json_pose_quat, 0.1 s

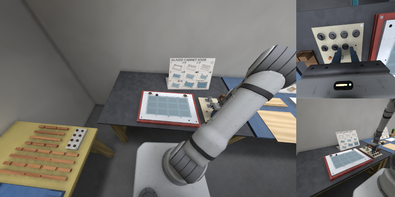R 401 -356 62, 0 1 -100, 6 100 1, 27. Base. Camera 0 152 738, 63 2 -78, 3 -100 0
{"arm": {"position": [0.401, -0.356, 0.062], "rotation": [0.002, -0.032, -0.999, -0.003], "gripper": 0.027}, "base": [0.000, 0.000, 0.000]}

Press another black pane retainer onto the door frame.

{"arm": {"position": [0.400, -0.356, 0.047], "rotation": [0.003, -0.032, -0.999, -0.003], "gripper": 0.021}}
